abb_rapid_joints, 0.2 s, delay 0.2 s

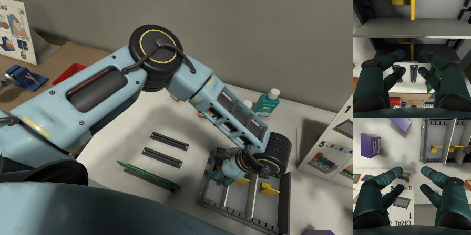R joints 119 89 -100 129 103 -104 -48, 342 -335 1155, 0 0 -100, 0 100 0, 30, tips 19 -23 131, 19 23 131, -19 23 131, -19 -23 131. L joints 92 -11 -116 92 -85 82 -79, 312 -42 938, 1 33 -95, -100 0 -1, 24, tips 19 20 131, 19 -20 131, -19 -20 131, -19 20 131. Torso joints 796. Base. Head 22 57. Camera 118 23 1483, 51 20 -84, 37 -93 0
T_ROB_R: MoveAbsJ [118.8,88.6,-99.8,129.3,102.7,-104.0,-47.8], vmax, fine, tool0;
T_ROB_R: g_MoveTo 30.2;
T_ROB_R: Set_thumb [18.6,-23.3,131.2];
T_ROB_R: Set_index [18.6,23.1,131.3];
T_ROB_R: Set_middle [-18.6,23.1,131.3];
T_ROB_R: Set_ring [-18.6,-23.4,131.4];
T_ROB_L: MoveAbsJ [92.5,-10.7,-116.2,91.8,-84.9,82.0,-79.1], vmax, fine, tool0;
T_ROB_L: g_MoveTo 23.7;
T_ROB_L: Set_thumb [18.9,19.9,131.2];
T_ROB_L: Set_index [18.6,-20.0,130.6];
T_ROB_L: Set_middle [-18.6,-19.5,131.1];
T_ROB_L: Set_ring [-18.6,19.6,131.0];
Set_torso [796.0];
Set_base [0.0,0.0,0.0];
Set_head [21.7,57.0];

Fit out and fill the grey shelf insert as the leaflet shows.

T_ROB_R: MoveAbsJ [118.8,88.4,-99.8,129.3,102.7,-104.0,-47.7], vmax, fine, tool0;
T_ROB_R: g_MoveTo 30.1;
T_ROB_R: Set_thumb [18.6,-23.3,130.8];
T_ROB_R: Set_index [18.6,23.0,131.4];
T_ROB_R: Set_middle [-18.6,23.0,131.4];
T_ROB_R: Set_ring [-18.6,-23.3,131.4];
T_ROB_L: MoveAbsJ [96.8,0.7,-112.2,94.8,-79.2,83.5,-71.3], vmax, fine, tool0;
T_ROB_L: g_MoveTo 65.3;
T_ROB_L: Set_thumb [19.0,40.7,131.2];
T_ROB_L: Set_index [18.6,-40.9,130.6];
T_ROB_L: Set_middle [-18.6,-41.3,131.1];
T_ROB_L: Set_ring [-18.6,41.3,131.1];
